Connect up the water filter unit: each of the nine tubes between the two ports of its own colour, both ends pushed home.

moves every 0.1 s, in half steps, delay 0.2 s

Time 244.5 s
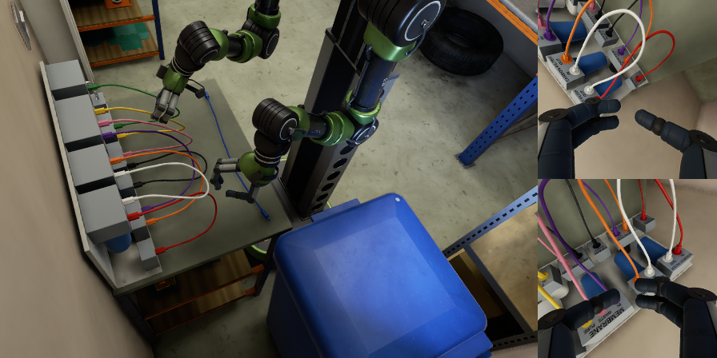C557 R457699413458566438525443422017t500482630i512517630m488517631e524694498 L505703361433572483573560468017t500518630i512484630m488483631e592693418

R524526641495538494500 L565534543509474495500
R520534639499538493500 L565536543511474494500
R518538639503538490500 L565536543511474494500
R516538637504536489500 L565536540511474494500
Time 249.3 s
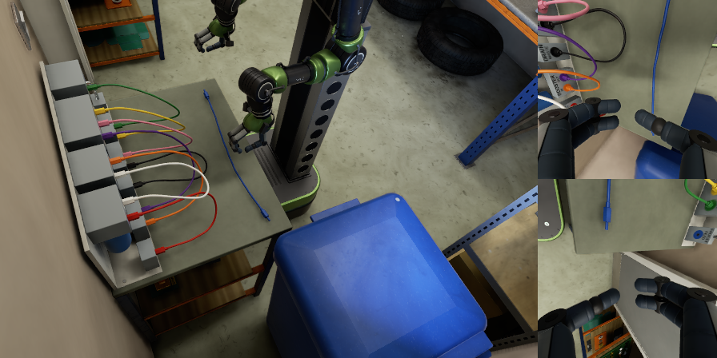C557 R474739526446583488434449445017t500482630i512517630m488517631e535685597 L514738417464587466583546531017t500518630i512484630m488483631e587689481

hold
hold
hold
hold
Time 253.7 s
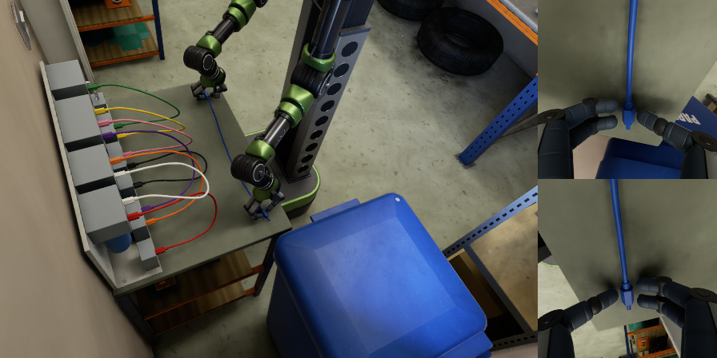C557 R480773502481597515409488460021t500481630i512519631m488519631e515694560 L536773382504597477586508550022t500520629i512481630m488481631e561694458

L501502502
hold
Rt500498500 Lt500501501
Lt500502501
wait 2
R502502503t500504501i500495500m500495500 Lt500496501i500505500m500505500
R501504504
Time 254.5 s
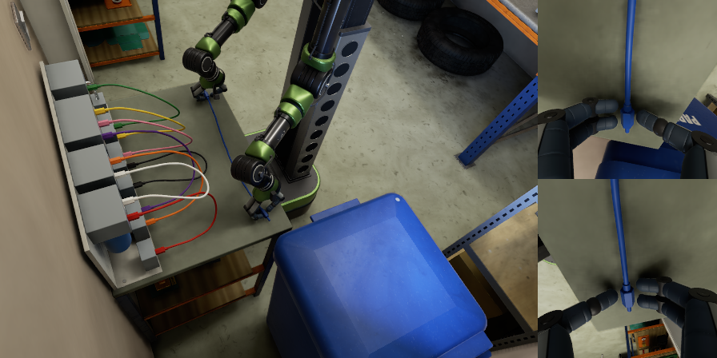C557 R479773502481597515409489460021t500480629i512519631m488519631e514694559 L536773382504597477586508550022t500520629i512481630m488481631e561694458

R501506504i500495500m500495500 Lm500505500
Rt500504501i500495500m500495500 Lt500496500i500505500m500505500
Rt500504501i500495500m500495500 Lt500496500i500505500m500505500
R498504501t500501501i500495500m500499500 Lt500496500i500505500m500502500
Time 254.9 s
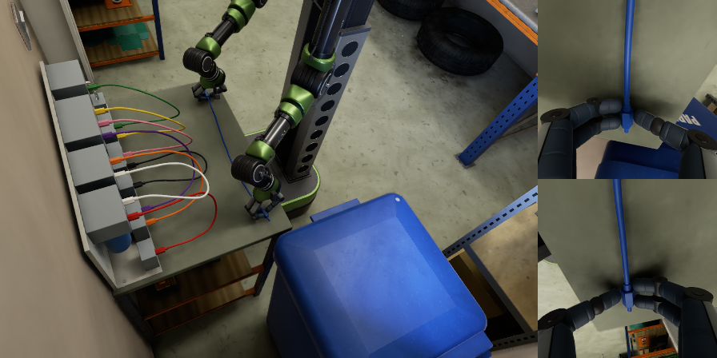C557 R480773502481597515409489460011t500485629i512513631m488514631e514694559 L537774383504597477586508550012t500515629i512486630m488486631e561694458

Rt500503498i500497498m500496497 Lt500496498i500503498m500504498
R498504501t500513491i500490493m500488492 Lt500486491i500511494m500512493
R498500501497500502500t500522483i500482488m500481488 L498490501498502501500t500478482i500518488m500519487
R501492502494500505500t500523481i500481487m500479486 L500478503498502504500t500477480i500519487m500521486
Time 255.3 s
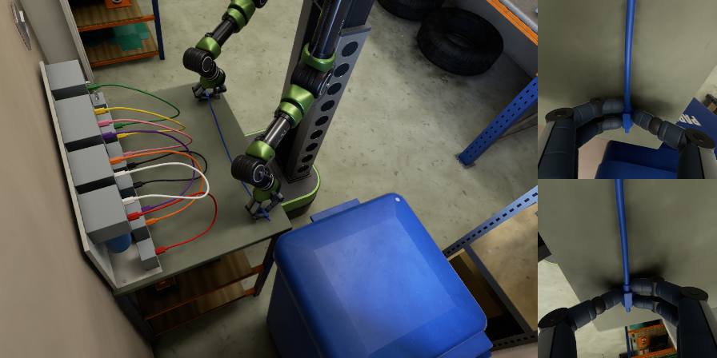C557 R480774502481597515409489460008t500487628i512511630m488512631e514694559 L536774383504597477586508550008t500513628i512488630m488488631e561694458

R501486502491500507500t500521483i500481488m500480487 L500468503497502505500t500479482
R502480503487500510500t500519485 L502466503497500505500t500482486i500518488m500520487
R502474503487500510500t500516489i500483490m500481489 L502474503497500505500t500485490i500515491m500517490
R502472503489500511500t500513492i500485491m500484491 Lt500487492i500513492m500516491
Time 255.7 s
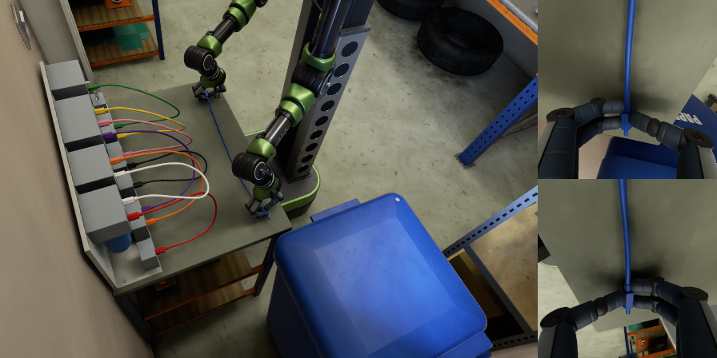C557 R479772502478597511409484461004t500490625i512511630m488512631e516694562 L536770383501597476586511549004t500510625i512489630m488488631e562694460

R501478502
Ri500486491 Li500514492
R501494502
hold
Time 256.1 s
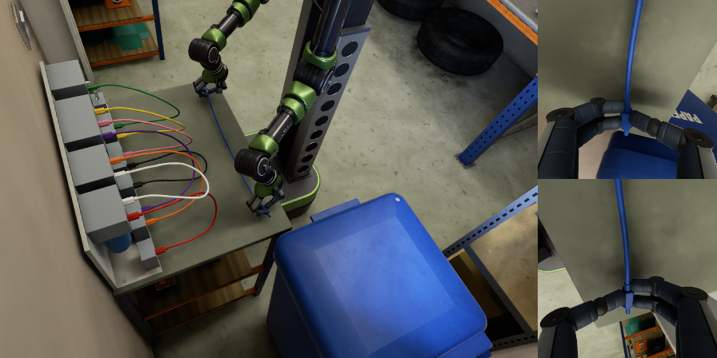C557 R479769502474596506410478462004t500490625i512511631m488512631e518694566 L536768383500597475586513549005t500510626i512488630m488488631e563694461

hold
hold
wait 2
L502498503
hold
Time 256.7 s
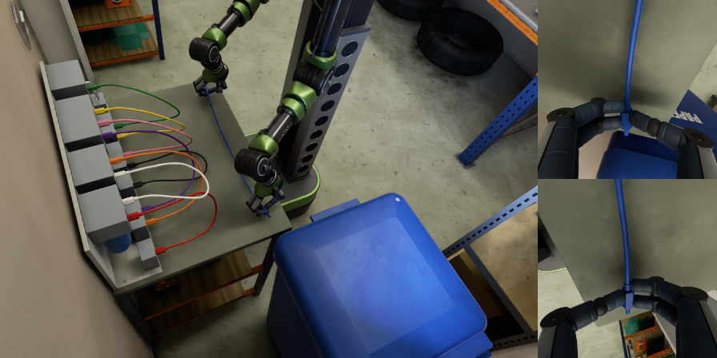C557 R480768502473596506410478462004t500490625i512511631m488512631e518694567 L536768383500597475586513549005t500510626i512489631m488488631e563694461

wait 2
R501488502493494501500 L502486503502506503500
R501474502487488503500 L502472503505512509500
R500452500478480505500 L501452504509522518500
R502436499473474508500 L501438504513528526500
R502424496472466509500 L498426507509536528500
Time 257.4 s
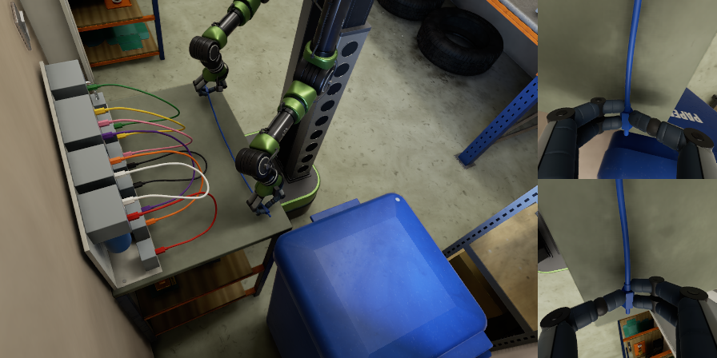C557 R479766502473596502412476459004t500490625i512511631m488512631e520694570 L536766383496597477587514546005t500510626i512489631m488488631e564694463

R503420490473462514500 L496420511507540528500
R503422485479458519500 L492422516501544524500
R504426479483458524500 L489424519496544521500
R503430478489456524500 L486428524492546519500
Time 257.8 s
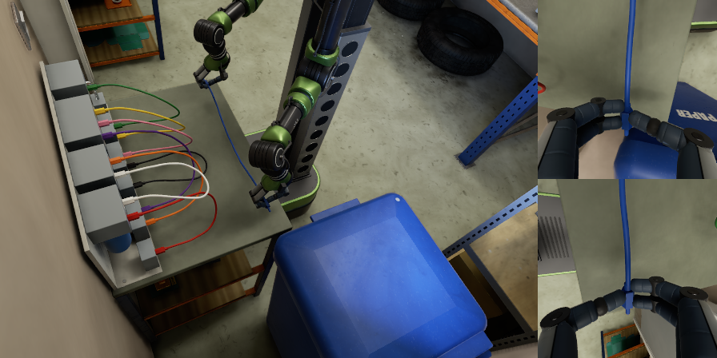C557 R479755500469593482422464449004t500490625i512511631m488512631e524693578 L535755384478596485592526530005t500510626i512489631m488488631e566694467

R500432477491456525500 L481428528489546519500
R492442483493454523500 L468430540488548517500
R482452486493452521500 L454432554488548514500
R469466494497452515500 L434434572490548510500
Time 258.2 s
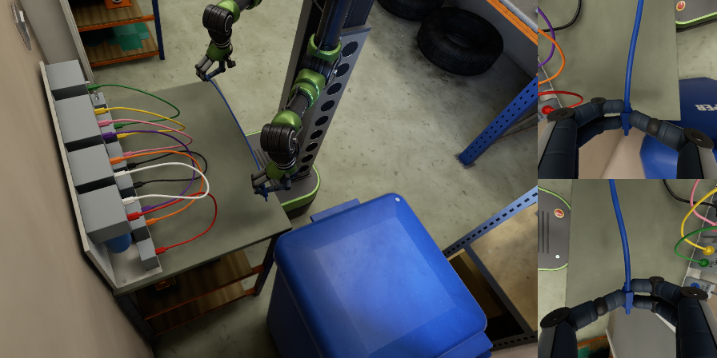C557 R479743496464587468442451435004t500490625i512511631m488512631e525692582 L532743388464593488593536505005t500510626i512489631m488488631e568694474

R458478498499450511500 L420438586492548509500
R450486504502450509500 L411440593492546509500t500485490i500515490m500516490
R445490505504450505500 L407442599490546510500t500483488i500516489m500518488
R442492505504450502500 L405442600489546511500t500481486i500518488m500520487
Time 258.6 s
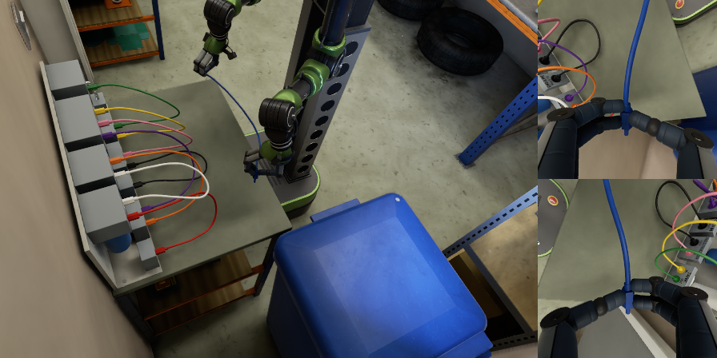C557 R475738495467584456465446423004t500490625i512511631m488512631e526692581 L522733399457590493589541479005t500510626i512489631m488488631e574692479

R441496503506450501500 L404442601489546511500t500480485i500519487m500521486
R440502501504452499500 L401446601489544511500
R439506500502456499500 L398450600489540511500
R438512498499460496500 L394454598488536514500
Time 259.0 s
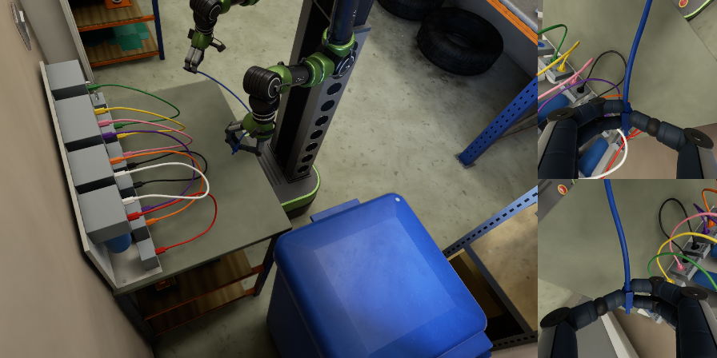C557 R466737495479584450488447416004t500490625i512511631m488512631e526693575 L506723414451587499578543454004t500510626i512489631m488488631e582691477

R436518497498462494500 L390458597488534514500
R435524495498466494500 L387462592490530513500
R434530494498468494500 L382464590491528512500
R433534492498472494500 L380468590493526511500
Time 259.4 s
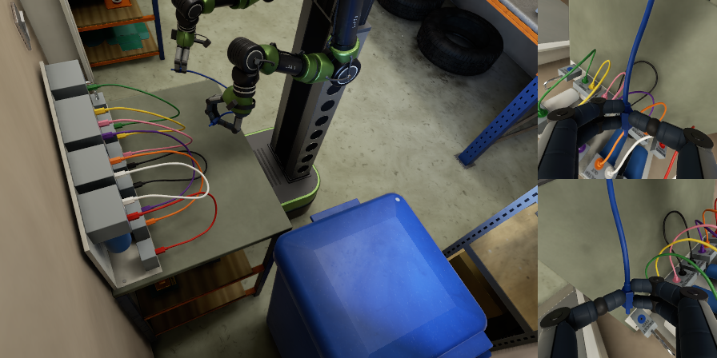C557 R456739494493584447506447415004t500490625i512511631m488512631e522694567 L489716430446584503564543437004t500510626i512489631m488488631e581692469

R431536490497474492500 L378470588495524509500
R433536489497476492500 L378470588496524508500
R434534491497476492500t500516490i500484490m500483489 L379470585497522505500
R434536491495476494500t500517487i500482488m500481487 L379472585495522504500t500483488i500517489m500519488
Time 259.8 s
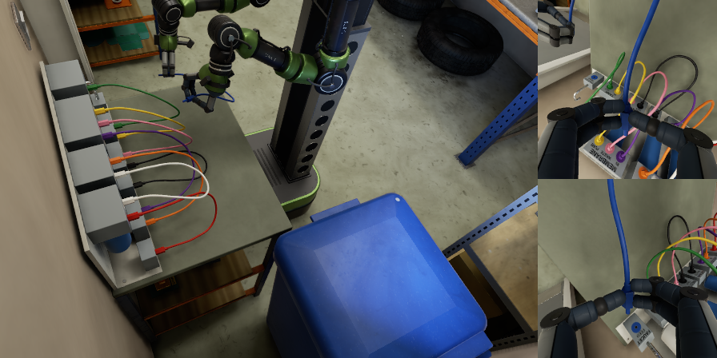C557 R445745493505583445518445418004t500490625i512511631m488512631e513694560 L469711444443582507552543427004t500510626i512489631m488488631e567694463

R433536489493476495500t500517488m500481488 L378474581494522502500t500484489i500515490m500518489
R431538480495476497500t500514491i500485491m500484490 L374480573492522496500t500486491i500514491m500516490
R429538472494478499500t500516489i500483489m500482488 L371488559490520490500
R429540462495482504500t500518487i500481488m500480487 L370500539485516481500
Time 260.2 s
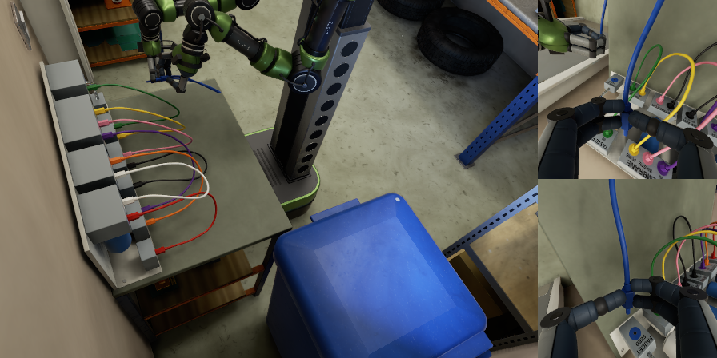C557 R434751491516581444526442423004t500490625i512511631m488512631e502693553 L449707457443581512542542420004t500510626i512489631m488488631e548693463

R433538454493486508500t500519485i500480487m500479486 L374510518482514474500t500484489i500515490m500518489
R440534450495490509500 L388518499480512468500t500482487i500517488m500519487
R450528453495492509500 L405522489479510463500t500480485i500519487m500521486
R459522458495496509500 L424522484480508462500
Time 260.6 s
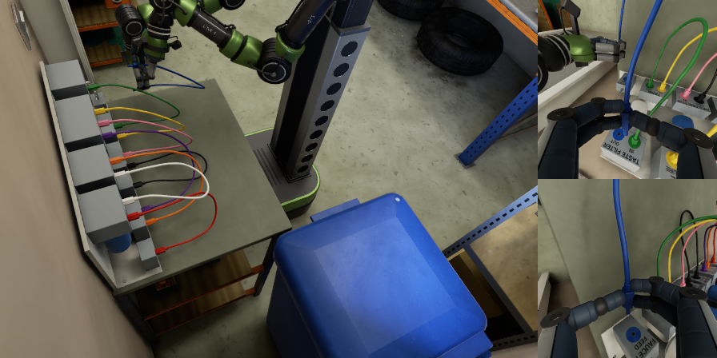C557 R423757484521580444535440428004t500490625i512511631m488512631e490689546 L429708463453588510539530413004t500510626i512489631m488488631e525686466

R470516465496498508500 L441518483483506462500
R478512472496498508500t500518487i500482488m500480487 L456514483486504463500
R484508480t500515490i500484490m500483489 L469510486490502465500
R490506485t500513492i500486491m500485491 L477508490492502468500
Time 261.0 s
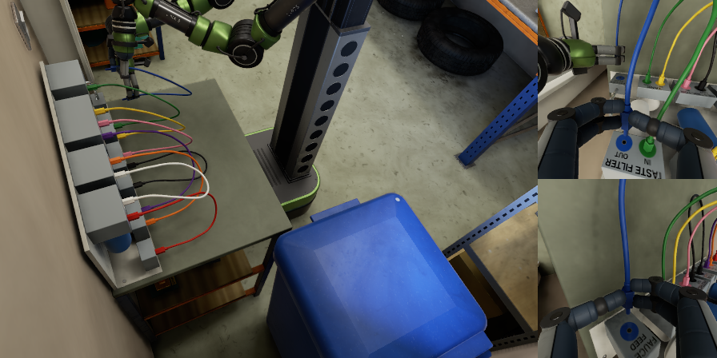C557 R416761478519579442539440431004t500490625i512511631m488512631e484686542 L416712460473596502539513409004t500510626i512489631m488488631e506675468

R494504489500500503500 L484504492493502472500t500483488i500517489m500519488
R497502492 L492502496495502481500t500486491i500514491m500517490
R499500496 Lm500516490
hold
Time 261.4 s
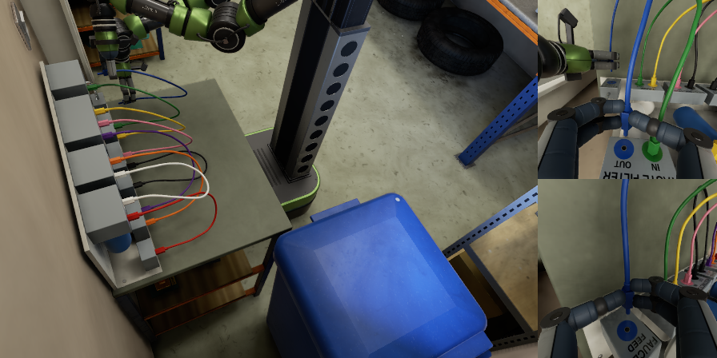C557 R414763475518579442541440431004t500490625i512511631m488512631e482685540 L412714458491600498539502408004t500510626i512489631m488488631e496665468

hold
hold
hold
hold
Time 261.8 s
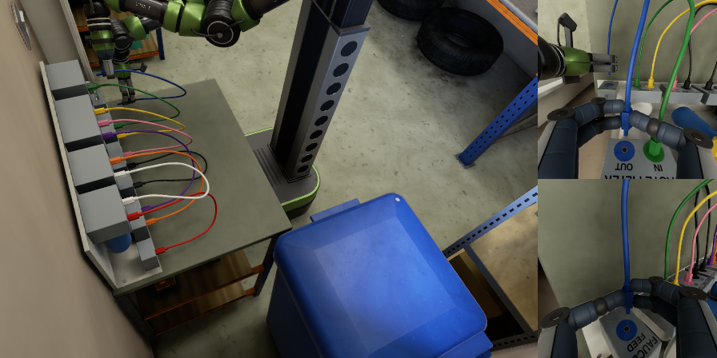C557 R414763475518579442541440431004t500490625i512511631m488512631e482685540 L412714458494600497539500408004t500510626i512489631m488488631e495664469

hold
L503498498
R503496500
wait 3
R488498494 L491498495500498500500
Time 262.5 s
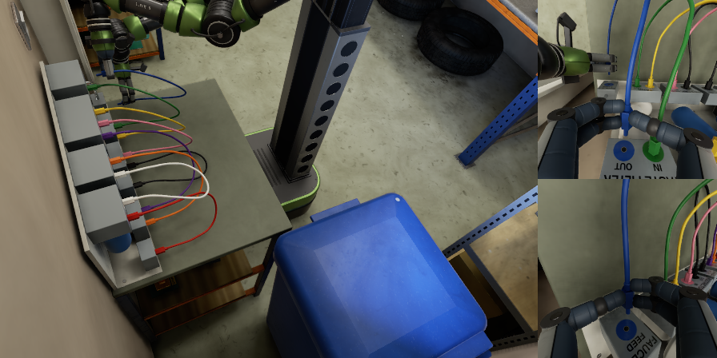C557 R414763475518579442541440431004t500490625i512511631m488512631e482685540 L412714458494600497539500408004t500510626i512489631m488488631e495664469

R474498490 L477496490
R462496487500502500500 L465494484501496502500
R459498487 L462494484
R466500486 L469500486
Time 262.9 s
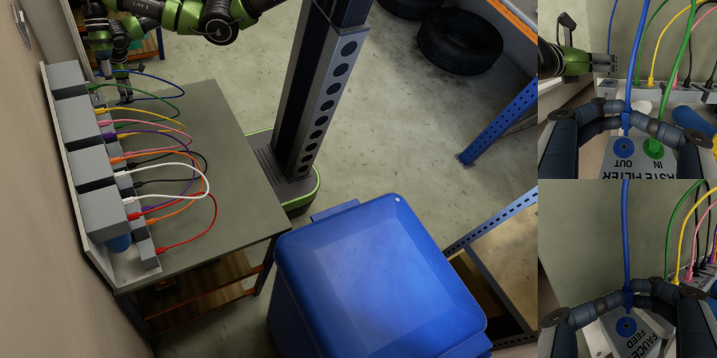C557 R411762474518579441541440431004t500490625i512511631m488512631e478683538 L409713457494600497540500408004t500510626i512489631m488488631e492661468

R476502486 L479502489500498503500
R483500488 L485502491
R488500491 L489500493
L492496493
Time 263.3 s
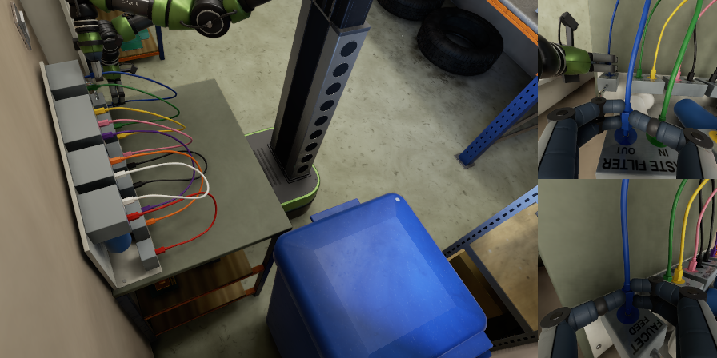C557 R405763471518579441541440431004t500490625i512511631m488512631e473679535 L404714455493600497541500409004t500510626i512489631m488488631e488656467

Rt500515491i500485490m500484490
Rt500517488i500483488m500482488 Lt500484489i500515490m500518489
Rt500519486i500481487m500480487 Lt500482486i500517488m500520487
R498496497t500519485i500481486m500479486 Lt500480484i500519486m500522485
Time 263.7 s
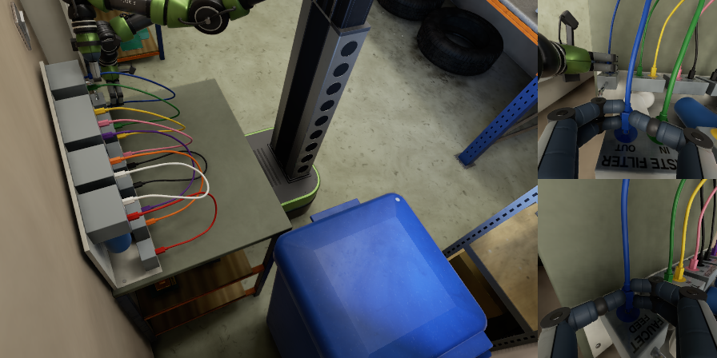C557 R405763471518579441541440431004t500490625i512511631m488512631e471678534 L403714454493600497541500409004t500510626i512489631m488488631e487654467

hold
Li500519487
hold
hold
R493496495 L496496495
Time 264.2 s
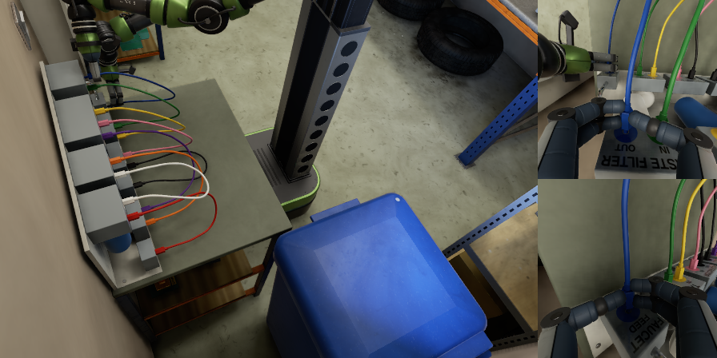C557 R405763471518579441541440431004t500490625i512511631m488512631e471678534 L403714454493600497541500409004t500510626i512489631m488488631e487654467

R488496494 L491496492
R484494492 L487496490
R480494490 L483494488
R483494491 L486494488
R480492490 L484492487
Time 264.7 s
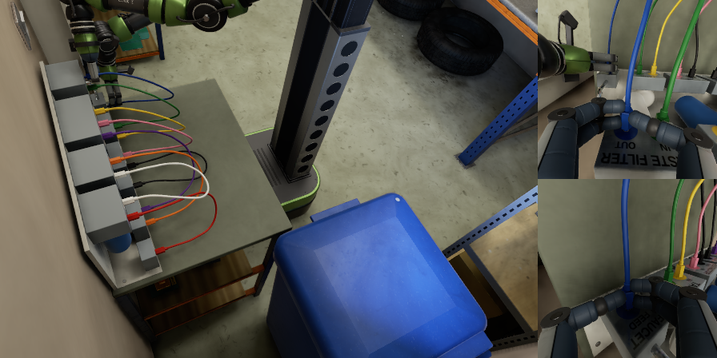C557 R403763470518579442540440431004t500490625i512511631m488512631e469677533 L402714454493600497541500409004t500510626i512490631m488488631e485651467

R476492489 L480492485
R472492487 L478492485
hold
L484492490
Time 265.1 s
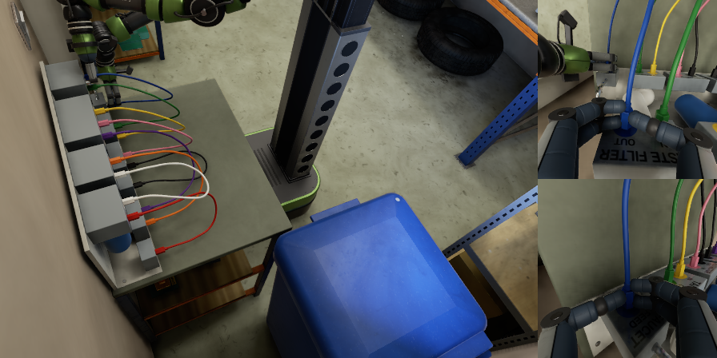C557 R402763470518579442540440431004t500490625i512511631m488512631e466674531 L401714453493600497541500409004t500509626i512490630m488487632e482647466

hold
hold
hold
hold
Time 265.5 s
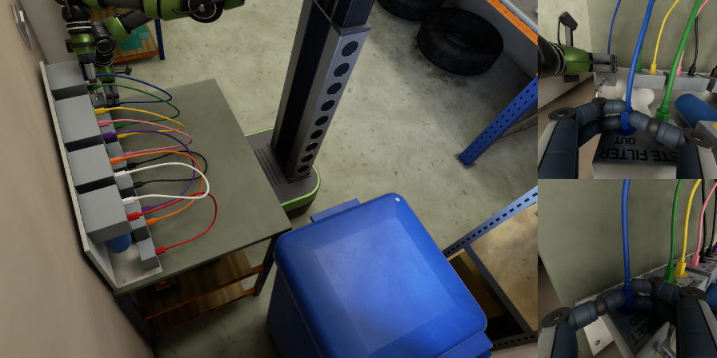C557 R402763470518579442540440431004t500490625i512511631m488512631e466673531 L401714453494600497541500409004t500510626i512490630m488487632e482646466

hold
R477490490
R474488487
hold
R473488488
hold
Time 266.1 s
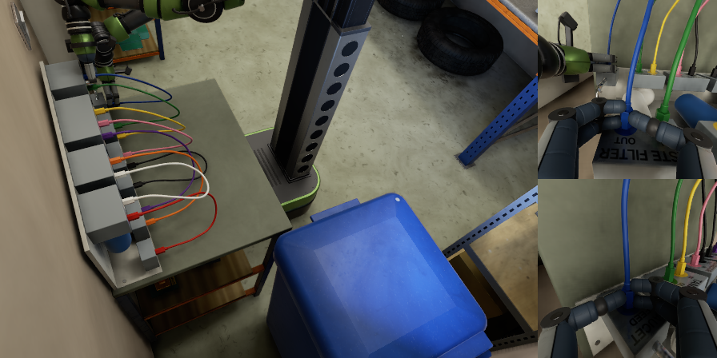C557 R402763470518579442540440431004t500490625i512511631m488512631e465673531 L401714453494600497541500409004t500510626i512490630m488487632e481646466

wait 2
R481490492 L488494491
R488492494 L493494495
R498494497 L499496498
R503496500 L504496502
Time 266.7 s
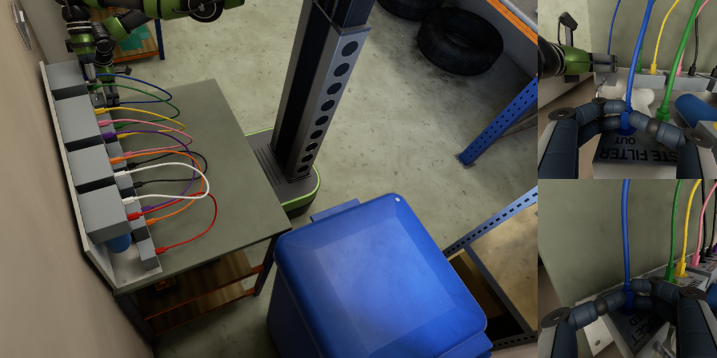C557 R402763470518579442540440431004t500490625i512511631m488512631e466674531 L401714453493600497541500409004t500510626i512490630m488487632e482647466

R506496501
L504496502
hold
hold
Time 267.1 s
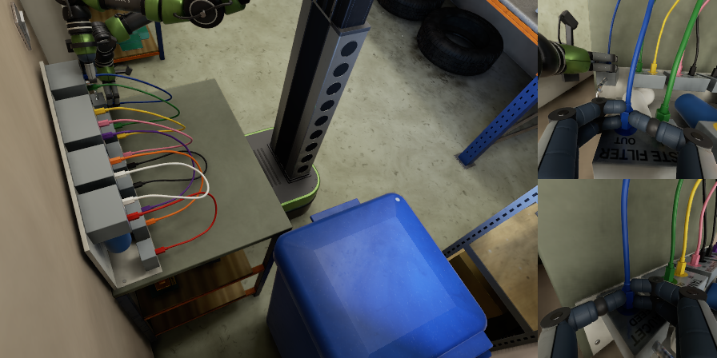C557 R402763470517579441541440431004t500490625i512511631m488512631e468676533 L401714453493600497541500409004t500510626i512490630m488487632e484650466

hold
Rt500519486i500481487 Lt500480485i500518488m500522485
Rt500513491i500487491m500485490 Lt500486490i500512492m500516489
Rt500501499i500498496m500497496 Lt500499499i500501497m500504495
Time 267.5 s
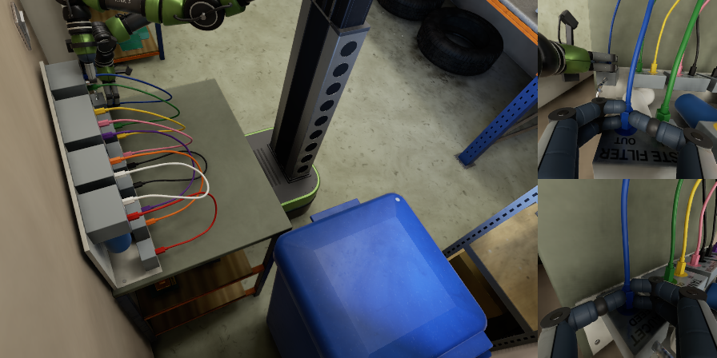C557 R402763470517579441541440431004t500490625i512511631m488512631e469676533 L401714453493600497541500409004t500510626i512490630m488487632e484651467

Rt500492504i500507500m500506499 Lt500509503i500493500m500495498
Rt500490505i500508500m500507500 Lt500510504i500491501m500494499
Rt500490504i500508500m500507500 Lt500511504i500491502m500493500
Rt500494502i500504500m500504500 Lt500505502i500495501m500496500
Rt500499500i500501500m500501500 Lt500501500i500499500m500499500
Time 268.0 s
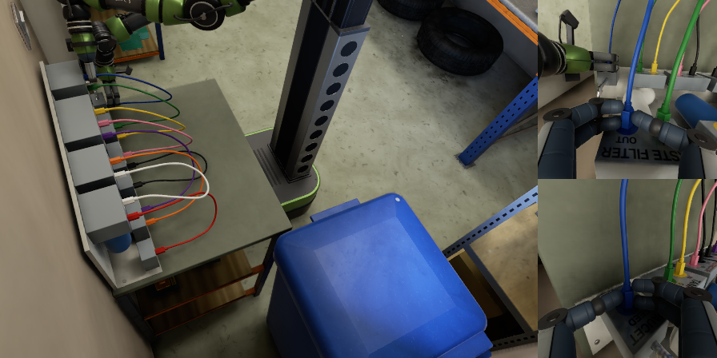C557 R403763470517579441541440431017t500482629i512517630m488517630e469677533 L401714453492600497541500409017t500517629i512484630m488483630e484651467

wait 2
Rt500501500
hold
R504496502 L504496499
R503488508 L507486499501500504500
R504480518 L512474503500500510500
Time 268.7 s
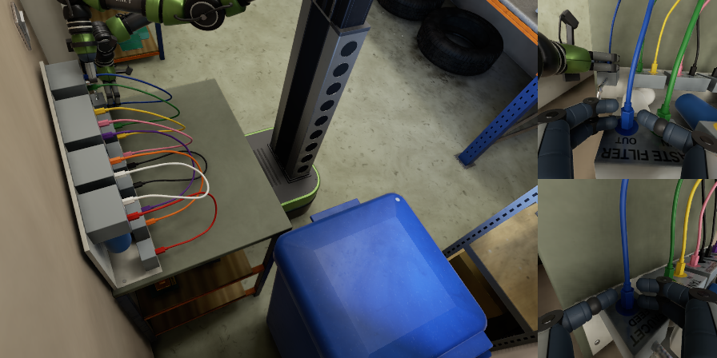C557 R402763470517579441541440431021t500480630i512519630m488519630e469677533 L401714453492600497541500409022t500520630i512481630m488481630e484651467

R514468530 L527462509500500520500
R529462543500502500500 L545458515502500529500
R552460556503506500500 L564462516506498536500
R568460564504512502500 L575470515509496541500
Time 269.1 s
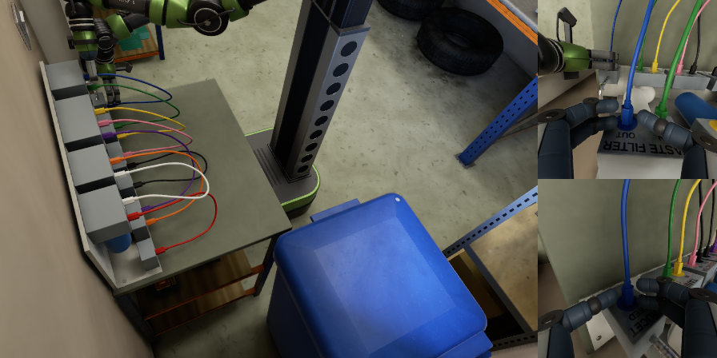C557 R403760473517579441541440431021t500480630i512519630m488519630e474680537 L402710454486599497541503409022t500520630i512481630m488481630e492661467

R580462569506518501500 L588476512513494543500
R584462571507522502500 L599480509516492546500
R585462573508524501500 L610480510517490545500
R587460574508526501500 L618482511519490544500
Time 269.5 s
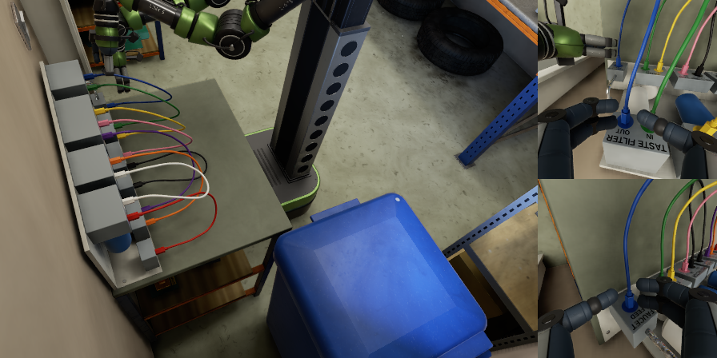C557 R413754483513581442536442427021t500480630i512519630m488519630e489689547 L413705457464593501541517410022t500520630i512481630m488481630e511678466

R585460576510528500500 L630484513521486540500
R582458575510530500500 L637488512523484535500
R581456577511530501500 L642496513525480529500
R578454576511532501500 L642506513529476521500
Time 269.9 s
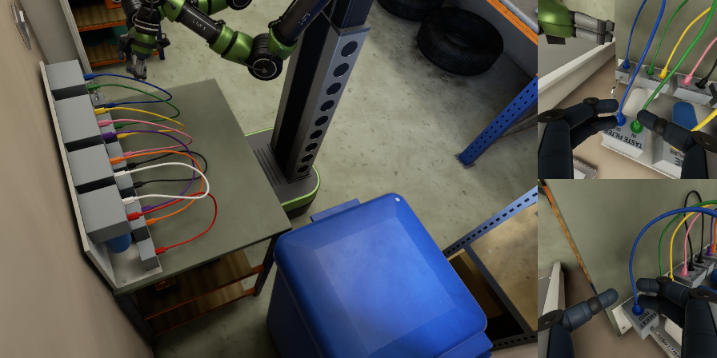C557 R426748495504583445525446420021t500480630i512519630m488519630e505694556 L431703459443582507540536416022t500520630i512481630m488481630e537690464

R578454576511532501500 L642516513531474511500
R577456575511534501500 L642522513532472505500
R573458573511532501500 L638526511533470500500
R569460568511530501500 L633528510532470498500
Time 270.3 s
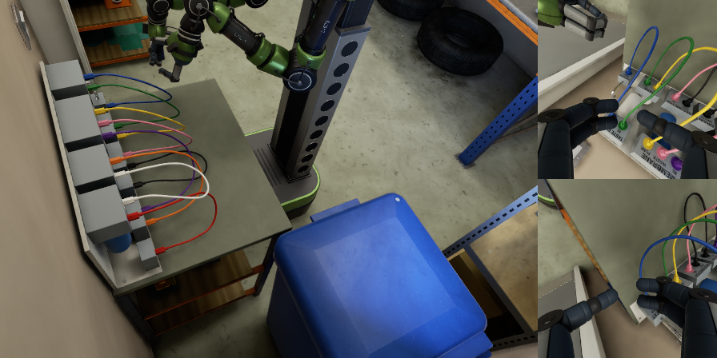C557 R438741508493587450511451413021t500480630i512519630m488519630e519694564 L453703461433573511545553428022t500520630i512481630m488481630e562694463

R557466557508524501500 L613524508526474495500
R545474544508520501500 L590518508521482494500
R527484527 L555510505513488494500
L528506503
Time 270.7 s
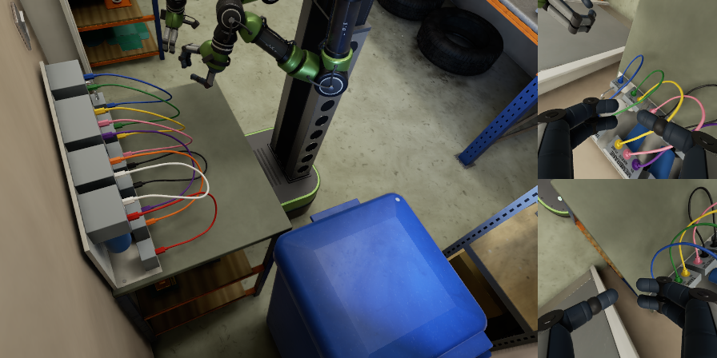C557 R448735518485589457497456410021t500480630i512519630m488519630e530693570 L474708463431572512556563446022t500520630i512481630m488481630e581693462

hold
hold
hold
hold
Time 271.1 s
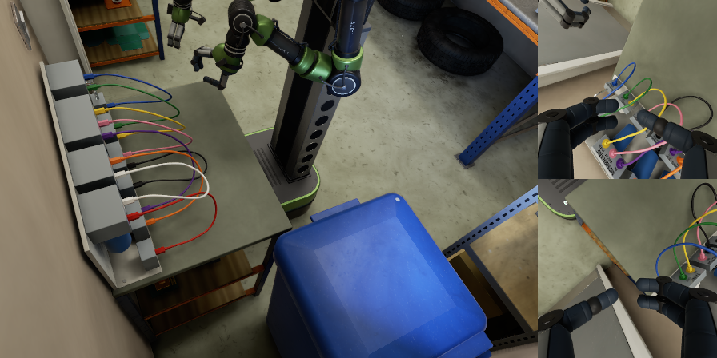C557 R450734521483590459494458410021t500480630i512519630m488519630e531693571 L479709463432572513559564451022t500520630i512481630m488481630e585692462

hold
hold
hold
hold
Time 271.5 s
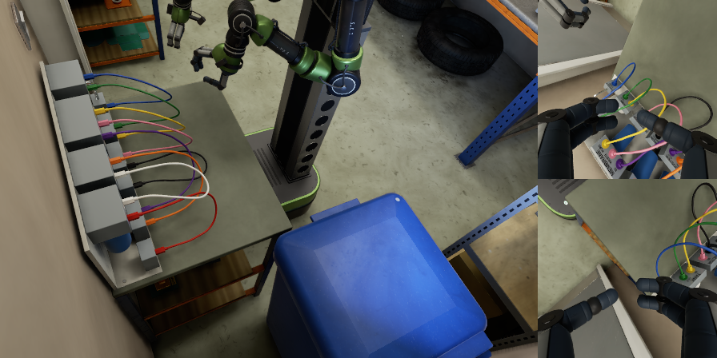C557 R450734521483590459494458409021t500480630i512519630m488519630e531693571 L479709463432572513559564451022t500520630i512481630m488481630e585692462

hold
hold
hold
hold
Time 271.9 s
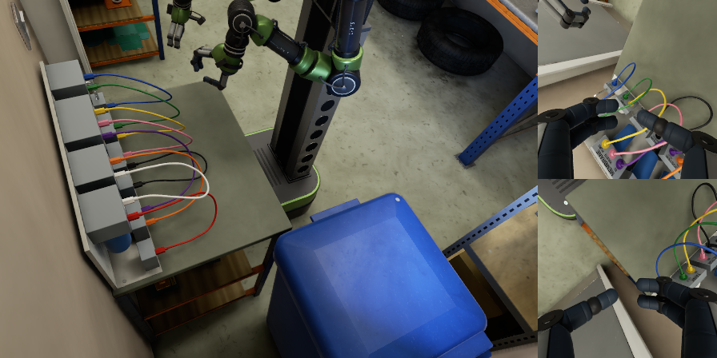C557 R450734521483590459494458409021t500480630i512519630m488519630e531693571 L479709463432572513559564451022t500520630i512481630m488481630e585692462

hold
hold
hold
hold
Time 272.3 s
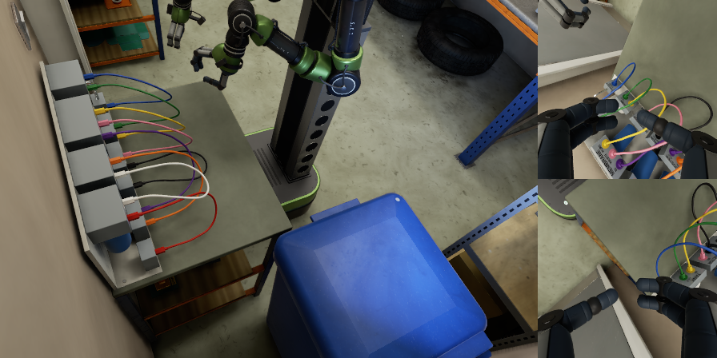C557 R450734521483590459494458409021t500480630i512519630m488519630e531693571 L479709463432572513559564451022t500520630i512481630m488481630e585692462

done
